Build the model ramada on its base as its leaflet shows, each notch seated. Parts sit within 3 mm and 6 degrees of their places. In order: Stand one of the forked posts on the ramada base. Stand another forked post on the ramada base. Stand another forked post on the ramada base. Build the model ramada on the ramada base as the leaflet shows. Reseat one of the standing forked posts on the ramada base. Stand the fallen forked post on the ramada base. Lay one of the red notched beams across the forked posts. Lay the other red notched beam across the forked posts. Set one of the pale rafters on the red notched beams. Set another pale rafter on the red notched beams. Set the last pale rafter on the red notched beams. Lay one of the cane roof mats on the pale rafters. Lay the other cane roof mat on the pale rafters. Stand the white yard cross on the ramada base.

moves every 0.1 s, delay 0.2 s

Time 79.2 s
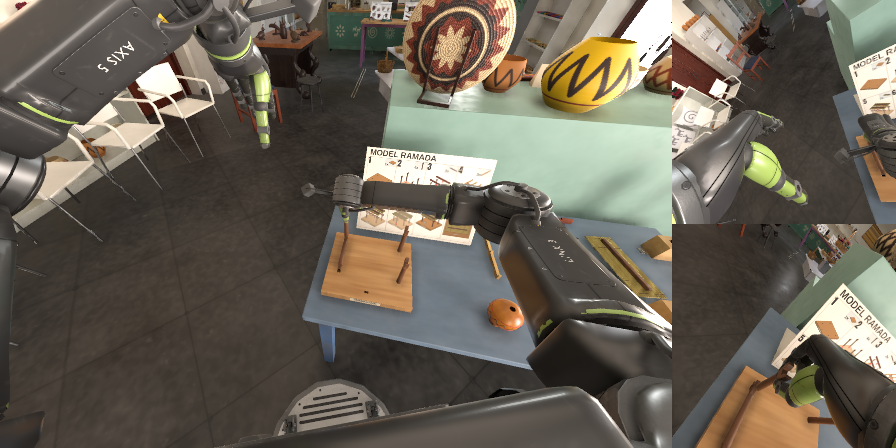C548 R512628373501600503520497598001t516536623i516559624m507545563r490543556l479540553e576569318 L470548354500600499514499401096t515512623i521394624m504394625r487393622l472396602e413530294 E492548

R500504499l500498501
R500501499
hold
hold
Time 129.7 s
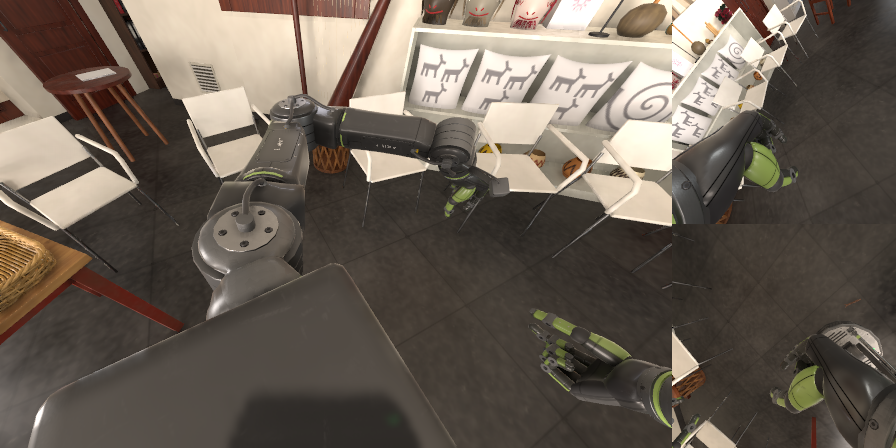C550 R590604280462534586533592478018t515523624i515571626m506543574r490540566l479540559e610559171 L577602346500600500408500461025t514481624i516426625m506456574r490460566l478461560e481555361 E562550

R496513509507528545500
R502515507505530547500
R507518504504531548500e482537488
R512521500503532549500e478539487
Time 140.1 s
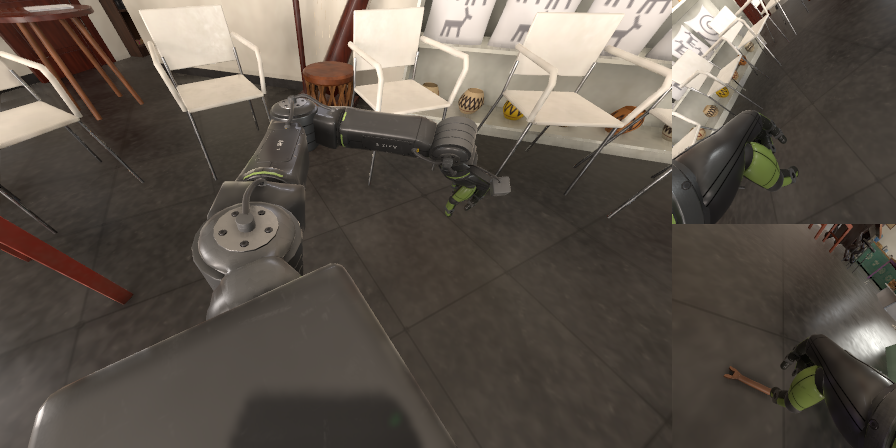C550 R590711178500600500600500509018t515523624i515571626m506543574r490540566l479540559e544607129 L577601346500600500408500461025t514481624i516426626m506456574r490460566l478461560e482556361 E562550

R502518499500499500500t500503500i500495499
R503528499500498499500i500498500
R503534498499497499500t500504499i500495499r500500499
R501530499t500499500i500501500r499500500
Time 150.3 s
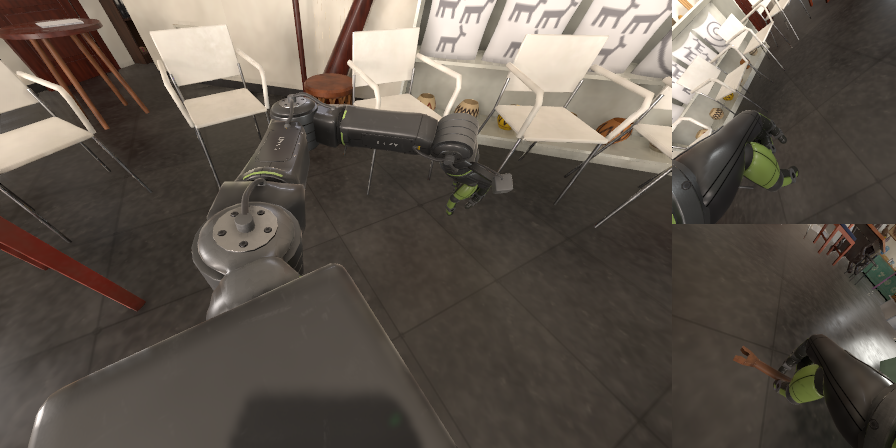C550 R592709177500600500599500517001t515536624i515561626m507544566r490540560l480538554e545606127 L577600346500600500408500461025t514481624i516426625m506456574r490460566l478461560e482556361 E562550

R500480500e500480501 L500480500e500480500
R500479501e500479500 L500479500e500479500
R500479501e500480500 L501479500e500479500
R500481500e500481500 L501481500e500480500
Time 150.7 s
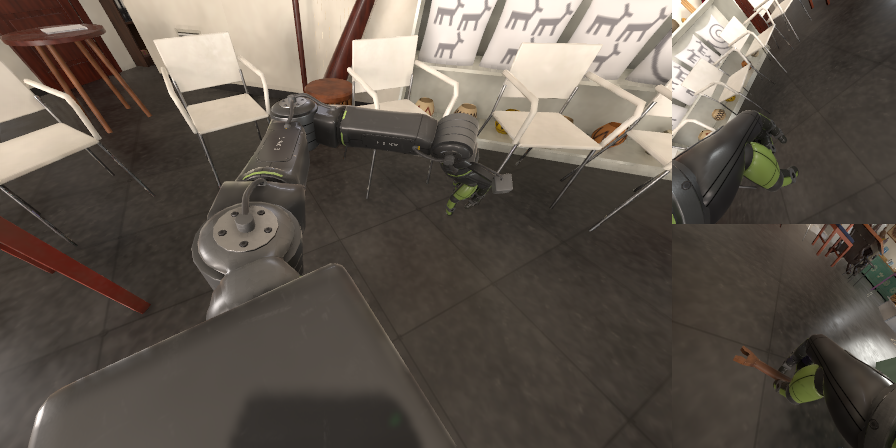C550 R592709177500600500599500517001t515536624i515561626m507544566r490540560l480538554e545606127 L577600346500600500408500461025t514481624i516426625m506456574r490460566l478461560e482556361 E562550

R500481500e500481500 L500481500e500481500
R500480500e500481500 L500481500e500481500
R501480500e500481500 L500481501e500481500
R501480500e500481500 L501480501e500481500
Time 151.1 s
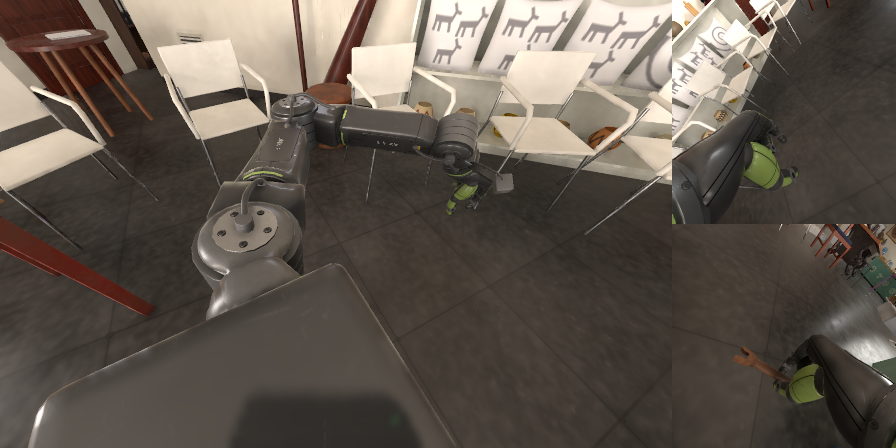C550 R592709177500600500599500517001t515536624i515561626m507544566r490540560l480538554e545605127 L577600346500600500408500461025t514481624i516426625m506456574r490460566l478461560e482555361 E562550

R500481500e500481500 L500480500e500481500
R500480500e500480500 L500480500e500481500
R500480500e500480500 L500480500e500480500
R500481500e500481500 L501481500e500480500
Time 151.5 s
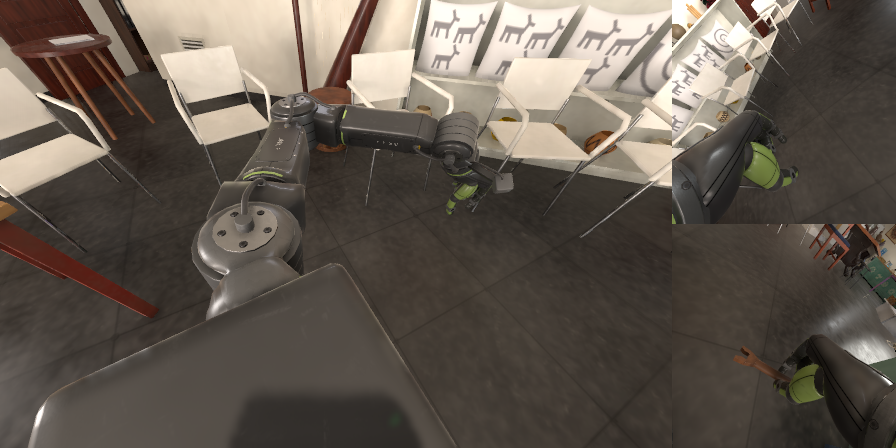C550 R592709177500600500599500517001t515536624i515561626m507544566r490540560l480538554e545606127 L577600346500600500408500461025t514481624i516426625m506456574r490460566l478461560e482556361 E562550

R500481500e500481500 L501481500e500481500
R500480500e500481500 L500481500e500481500
R500480500e500481500 L500481500e500481500
R500481500e500481501 L500481500e500481500
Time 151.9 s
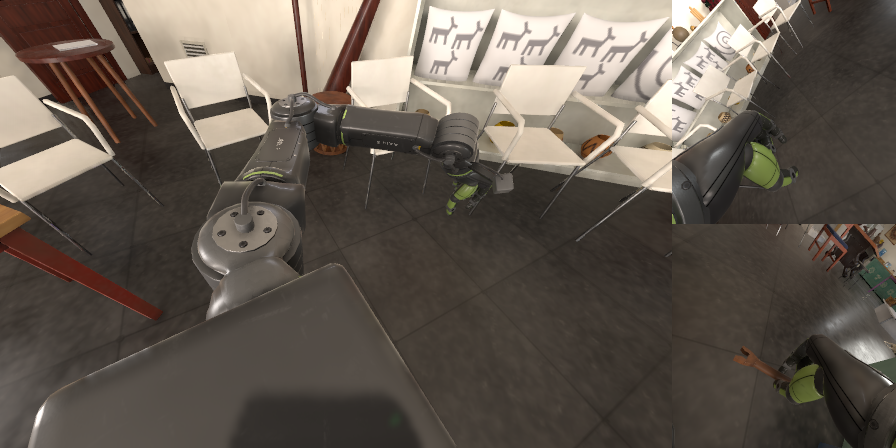C550 R592709177500600500599500517001t515536624i515561626m507544566r490540560l480538554e545606127 L577600346500600500408500461025t514481624i516426625m506456574r490460566l478461560e482556361 E562550

R500480500e500480501 L500479500e500480500
R500478500e500479500 L500478500e500479500
R500480500e500480500 L500480500e500480500
R500480500e500481500 L500480500e500480500
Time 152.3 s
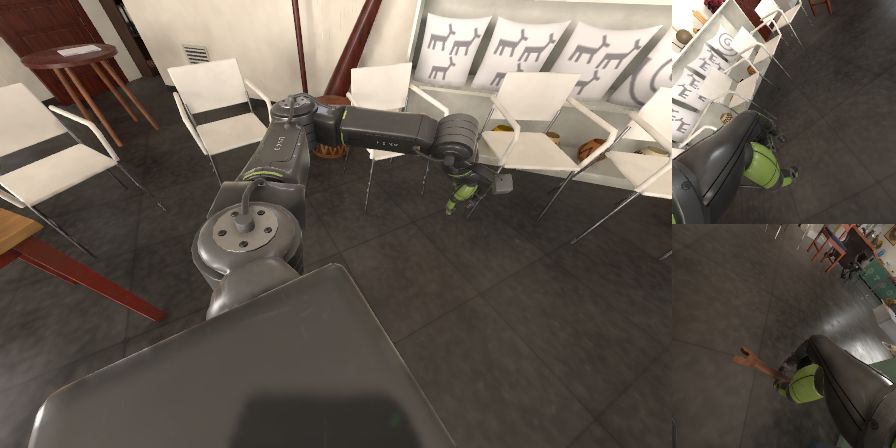C550 R592709177500600500599500517001t515536624i515561626m507544566r490540560l480538554e545606127 L577600346500600500408500461025t514481624i516426625m506456574r490460566l478461560e482556361 E562550

R500480500e500481500 L500480500e500481500
R500480500e500480500 L500480500e500481500
R500480500e500480501 L500480500e500480500
R500478500e500479500 L501478500e500478500
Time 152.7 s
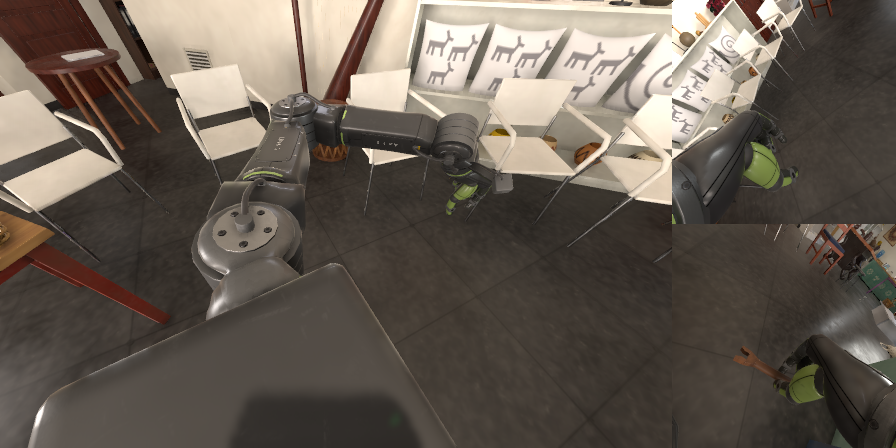C550 R592709177500600500599500517001t515536624i515561626m507544566r490540560l480538554e545606127 L577600346500600500408500461025t514481624i516426625m506456574r490460566l478461560e482556361 E562550

R500478500e500479500 L501478500e500479500
R500479500e500479500 L500479500e500479500
R500479500e500480501 L500479500e500479500
R500478500e500479500 L500478500e500479500
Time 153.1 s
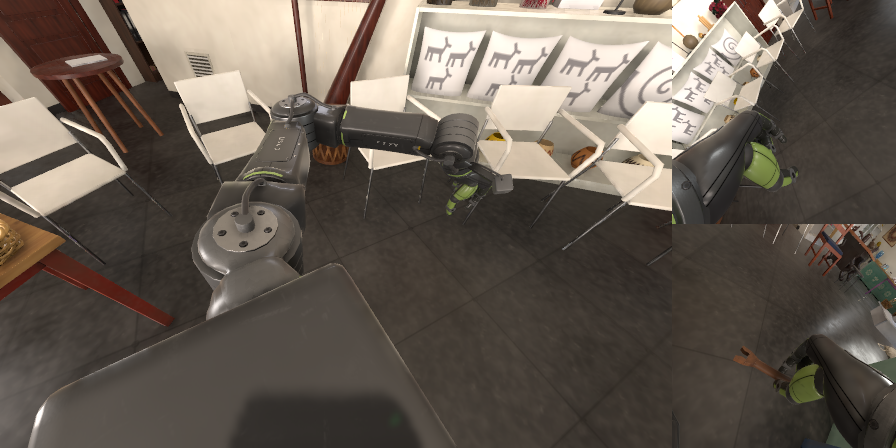C550 R592709177500600500599500517001t515536624i515561626m507544566r490540560l480538554e545606127 L577600346500600500408500461025t514481624i516426625m506456574r490460566l478461560e482556361 E562550

R500479500e500480500 L500479500e500479500
R500482500e500482501 L500481500e500481500
R500485500e499484503 L499485500e499483500
R500487500e499486503 L499488500e499485500
